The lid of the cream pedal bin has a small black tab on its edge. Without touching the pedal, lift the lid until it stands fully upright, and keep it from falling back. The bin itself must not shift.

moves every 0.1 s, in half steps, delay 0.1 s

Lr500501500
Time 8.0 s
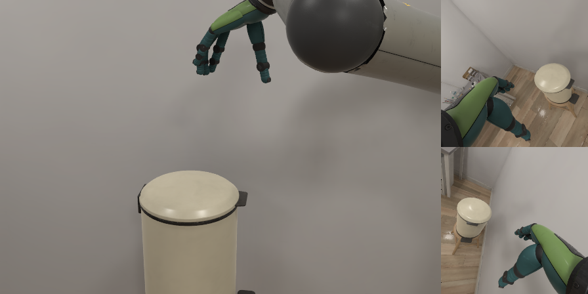C522 R582562558500600500417501555096t515488623i521606624m504606625r487607622l472604602e675552570 L510558486501600500584500445096t515512623i521394624m504394625r487393622l472396602e530520386

L496512498502502504500t500494501i500506501m500506500r500506500l500504502
L489530495505504509500t500489501i500511501m500512500r500512500l500509504
L483554492510506515500t500488501i500512501m500512500r500512500
L479578490515508522500t500494500i500505500m500505500r500505500
L479596496517510526500t500495500i500504500m500505500r500505500l501504502
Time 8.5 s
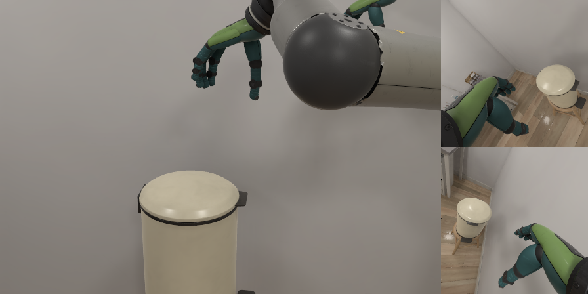C522 R582562558500600500417500555096t515488623i521606624m504606625r487607622l472604602e675552570 L507566485492599506581510443080t515501624i521406626m504405625r488405622l472404606e529529383

L482606504519510526500t500493501i500503500m500502500r500503500
L489608513519510528500t501479500i500510501m500506500
L496606521519508528500t500496500i500501500m500501500e522570481
L505598526519506524500t500505499e516560496
L512586533518504520500m500499500e521596510
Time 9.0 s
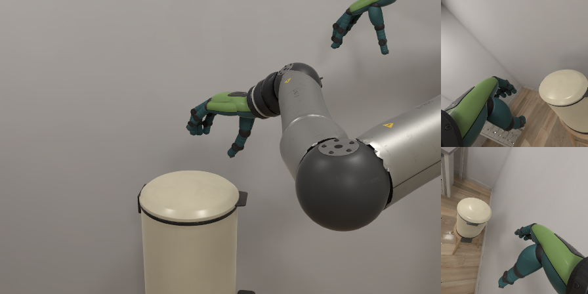C522 R582562558500600500417501555096t515488623i521606624m504606625r487607622l472604602e675552570 L503594488469592525570539441062t516488625i521412626m504410625r488409622l473407608e533559375

L516578538516504518500e534628520
L524580548516502518500e550644533
L531582557518500520500e565648545
L538582566519498522500e579644557
L542578570516494520500e586630569
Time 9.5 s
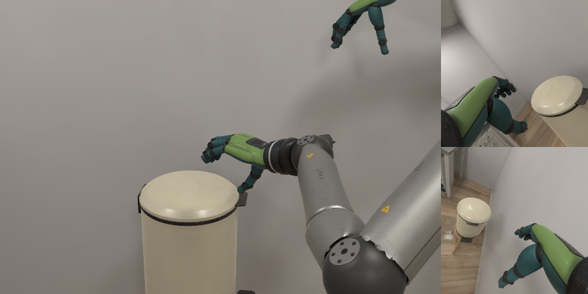C522 R582562558501600500417501556096t515488623i521606624m504606625r487607622l472604602e675552570 L508616501454580539561560448072t515496624i521410626m504409625r488409622l473407608e544593382

L545572575516492518500e589614576
L545566575514492519500e590594582
L545564577512490519500e586576587
L545562579512488517500e577560592
L539556574510488513500
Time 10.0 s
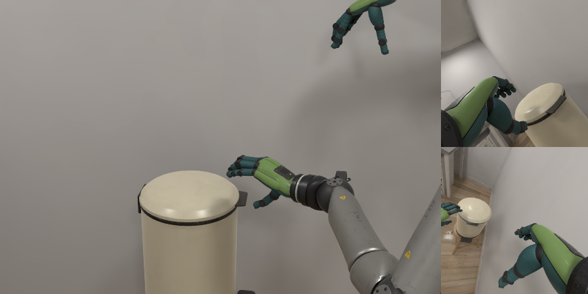C522 R582562558501600500417501555096t515488623i521606624m504606625r487607622l472604602e675552570 L519635522438565544553576462072t515497624i521410626m504409625r488409622l473407608e568622403

L532550567507488511500
L524542556505490507500
L515534543503494506500
L507524527502496502500
L504516518502496500500
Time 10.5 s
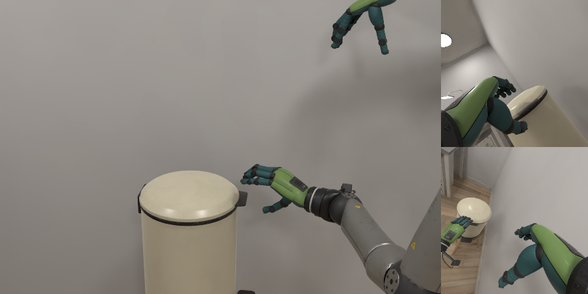C522 R582562558501600500417501556096t515488623i521606624m504606625r487607622l472604602e675552570 L525647537429557541550582471072t515497624i521410626m504409625r488409622l473407608e580629425

L503508508500498500500
L498502502
L498500500
hold
L498502500
L482504504
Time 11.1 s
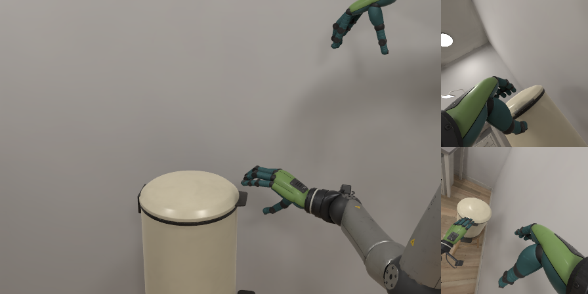C522 R582562558500600500417501555096t515488623i521606624m504606625r487607622l472604602e675552570 L526649539429557540550582472072t515497624i521410626m504409625r488409622l473407608e581629428

L463508508
L451508516
L452504522
L460502521
L472498515
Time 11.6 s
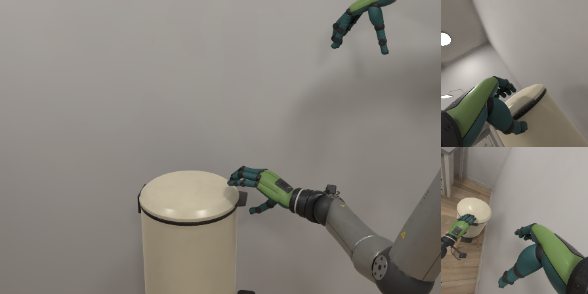C522 R582562558500600500417501556096t515488623i521606624m504606625r487607622l472604602e675552570 L516650542429557540550582472072t515497624i521410626m504409625r488409622l473407608e576627433

L483492508
L492488503
L496482502
L498476502
L496468502498500498500
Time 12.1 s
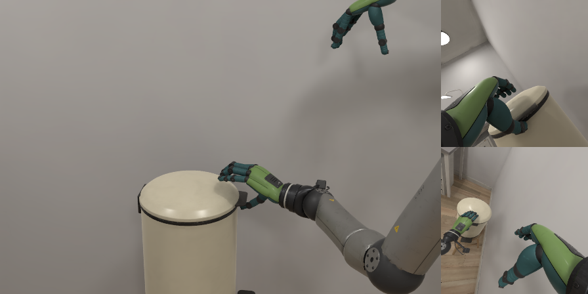C522 R582562558500600500417501555096t515488623i521606624m504606625r487607622l472604602e675552570 L512648544429558540550582472073t515497624i521410626m504409625r488409622l473407608e574626435

L496458500498500496500
L490442501497500494500
L484426502495500494500t500498501e482492502
L472410505495500493500e471486509
L462402506495500491500t499497501e464480518
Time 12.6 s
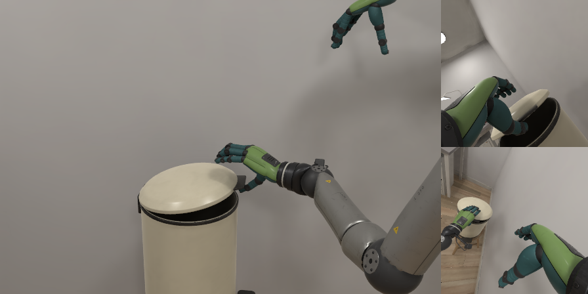C522 R582562558500600500417501555096t515488623i521606624m504606625r487607622l472604602e675552570 L510634545431561539553579470074t515499624i521410626m504409625r488409622l473407608e573625434

L453400507495500491500e455474525
L445402508495500491500t499496500e447466530
L435408509495498491500e443460533
L429412510495500491500e440452537
L421420511495500493500e442448535
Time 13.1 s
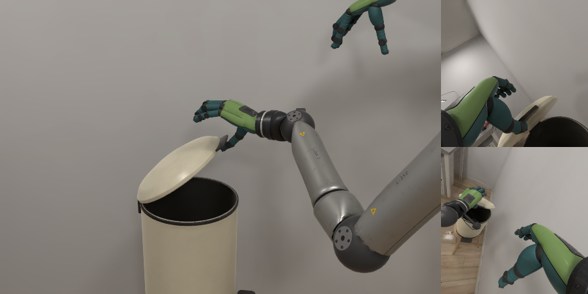C522 R582562558500600500417501555096t515488623i521606624m504606625r487607622l472604602e675552570 L496608547437569536560572466073t515497625i521410626m504409625r488409622l473407608e560618441

L415426512495500493500e442442537
L409436514495500491500
L407446513495500491500
L411456512495500493500
L417468511495500494500
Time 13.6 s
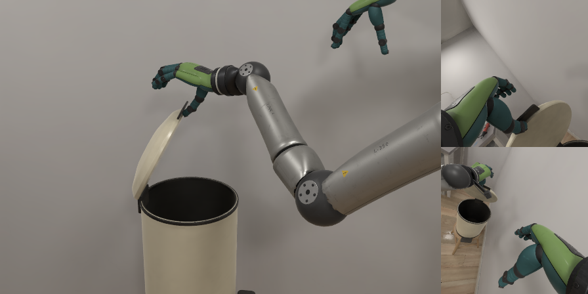C522 R582562558500600500417500556096t515488623i521606624m504606625r487607622l472604602e675552570 L473590550443576532566565463072t515497624i521410626m504409625r488409622l473407608e545601452

L423476511497500494500
L433484510497500494500
L445492508498500496500
L453496507498500496500t500499500
L460498506
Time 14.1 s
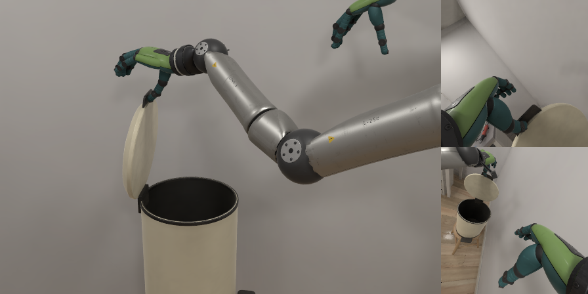C522 R582562558500600500417500556096t515488623i521606624m504606625r487607622l472604602e675552570 L453584553448580530570560461072t515496625i521410626m504409625r488409622l473407608e538587460

L468498506498500498500t500501500
L474500503
L478498502
L482500502
L486500502500500498500
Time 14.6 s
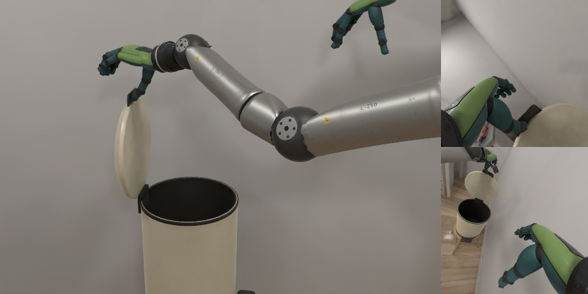C522 R582562558500600500417501555096t515488623i521606624m504606625r487607622l472604602e675552570 L445583554450581529571558460072t515497625i521410626m504409625r488409622l473407608e536579465

L492500501
hold
L500502500
hold
hold
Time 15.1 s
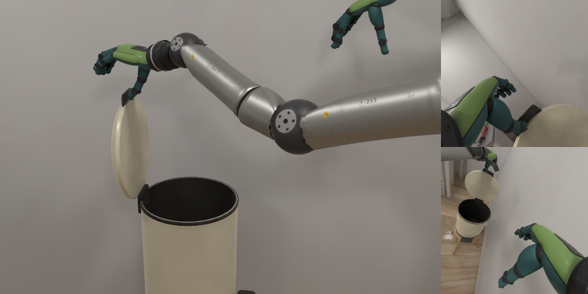C522 R582562558500600500417501555096t515488623i521606624m504606625r487607622l472604602e675552570 L443583555450582529571557460072t515497625i521410626m504409625r488409622l473407608e536577466

hold
L510482497t500506500i500494500m500494500r500494500l500495498
L523462491t500512500i500488500m500489500r500490500l499491496
L538446480t500514499m500486500r500487500l499489495
L551440470i500491498m500490500r500490500e490520465
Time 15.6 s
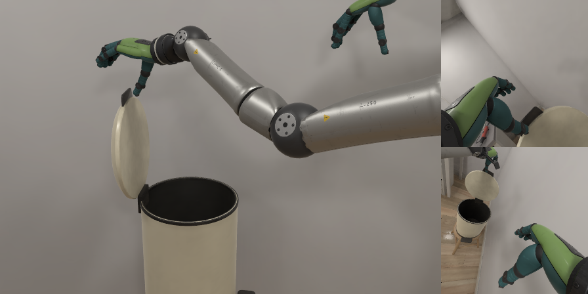C522 R582562558500600500417501555096t515488623i521606624m504606625r487607622l472604602e675552570 L446578553450582529571557460090t515506625i521400626m504401626r487401622l472401605e535578464

L564446463e491524459
L572454458
L572464458
L568474458
L553484468
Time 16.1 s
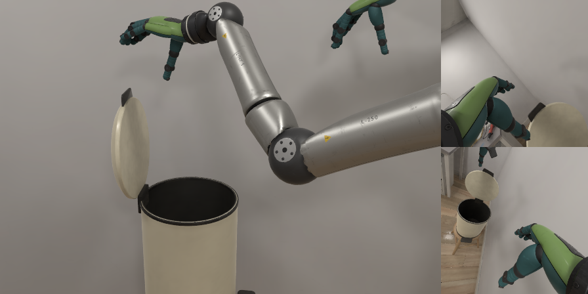C522 R582562558500600500417501555096t515488623i521606624m504606625r487607622l472604602e675552570 L464565543450582529571558460096t515512623i521397625m504394626r487393622l472397603e534586454

L536492478
L519498490
hold
hold
hold
hold
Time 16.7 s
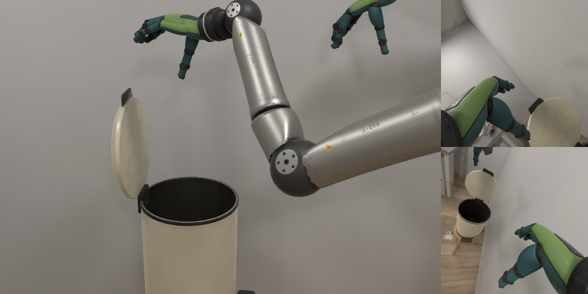C522 R582562558500600500417501555096t515488623i521606624m504606625r487607622l472604602e675552570 L471563538450582529571557459096t515512623i521397625m504394626r487393622l472397603e534589450

hold
L500500500500498500500
hold
hold
hold
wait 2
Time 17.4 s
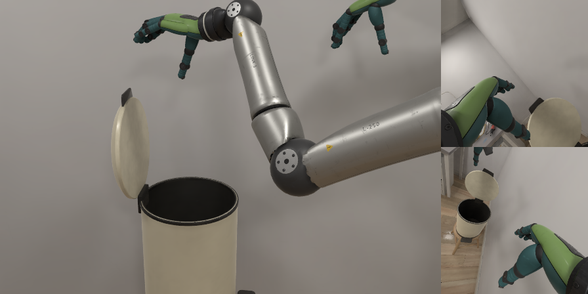C522 R582562558500600500417501555096t515488623i521606624m504606625r487607622l472604602e675552570 L471563538450582528571557460096t515512623i521397625m504394626r487393622l472397603e535589450

hold
hold
hold
hold
hold
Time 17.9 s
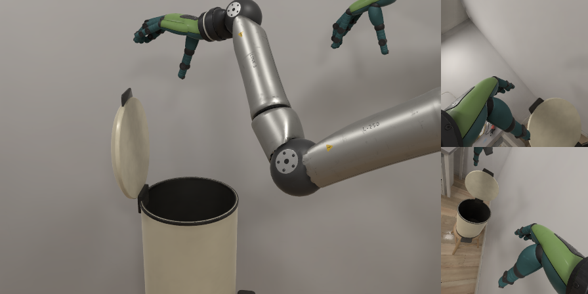C522 R582562558500600500417501555096t515488623i521606624m504606625r487607622l472604602e675552570 L471563538450582528571557460096t515512623i521397625m504394626r487393622l472397603e535589450

done
